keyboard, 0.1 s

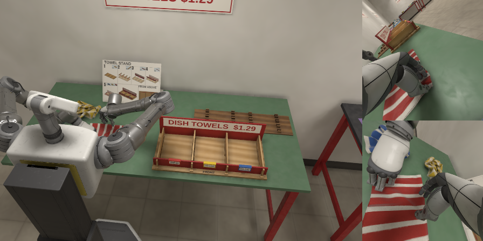R -445 1279 1289, 9 99 -5, -81 11 57, 46, tips 13 17 134, 26 78 136, 7 78 135, -11 43 72. L -546 1346 1182, 2 100 -1, -98 2 21, 22, tips 15 -30 134, 26 -68 135, 7 -70 135, -11 -44 71. Base. Camera 1363, 1 70 72, 100 -1 0

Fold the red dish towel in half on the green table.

R> d8 f2 s11 e4 j1 x4 thumb 1 3 0 L> x1
